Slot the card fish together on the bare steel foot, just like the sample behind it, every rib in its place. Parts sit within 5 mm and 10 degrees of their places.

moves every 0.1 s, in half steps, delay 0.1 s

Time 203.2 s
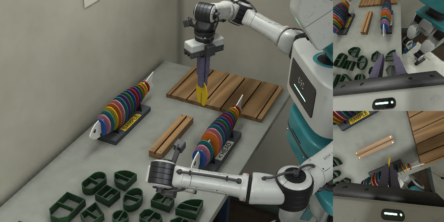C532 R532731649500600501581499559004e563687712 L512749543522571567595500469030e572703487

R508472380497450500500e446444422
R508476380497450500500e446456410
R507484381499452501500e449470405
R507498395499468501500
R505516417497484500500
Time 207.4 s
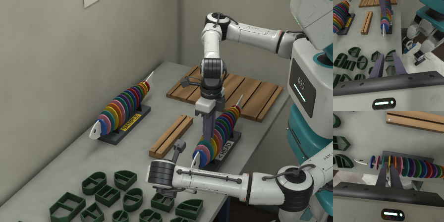C532 R534759610500600499546501589013e544691685 L512749543522571567595500470030e572703487

R497450500500500500540
R500424500500500500540
R500406500501500499540
R501398501501500499540
R514418523500500500521
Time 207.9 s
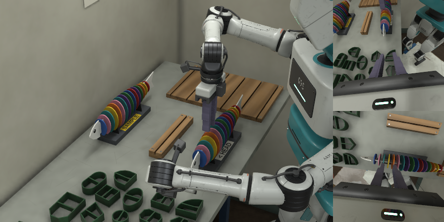C532 R534742610500600500547500589040e545684684 L512749543522571567595500470030e572703487

R526450547
R526476553
R521492541e521494538
R511500523
R504502507
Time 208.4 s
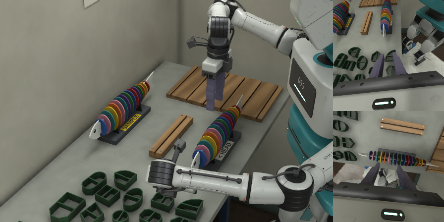C532 R539729620500600499546501589061e550678693 L512748543522571567595500469030e572703487

R501502501
hold
hold
hold
hold
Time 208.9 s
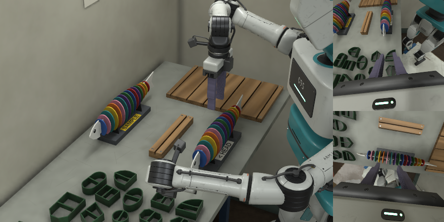C532 R540730621500600499547500589061e551678694 L512749543522571567595500470030e572703487

hold
hold
hold
hold
hold
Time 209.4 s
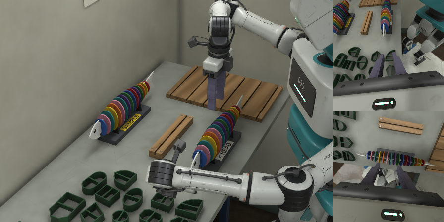C532 R540730621500600500547500589061e551678694 L512749543522571567595500470030e572703487

done
